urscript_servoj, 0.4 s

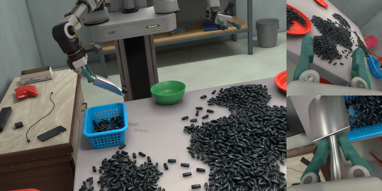R joints -10 71 -49 51 -118 -86 -116, 597 -215 209, -7 30 -95, 99 -5 -9, 16. L joints 130 59 41 139 86 51 14, 289 424 232, 99 10 -8, 12 -93 36, 72. Torso joints 642. Camera 1940 -100 717, -91 5 -42, 11 99 -13
servoj([-0.1804, 1.2415, -0.8533, 0.8861, -2.0615, -1.4948, -2.0214]) # right
rq_move(199) # right
servoj([2.2660, 1.0343, 0.7092, 2.4325, 1.4977, 0.8839, 0.2424]) # left
rq_move(0) # left
set_torso([0.642])

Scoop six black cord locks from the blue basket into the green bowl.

servoj([-0.1833, 1.2858, -0.9631, 0.7529, -2.1501, -1.4216, -1.9478]) # right
rq_move(255) # right
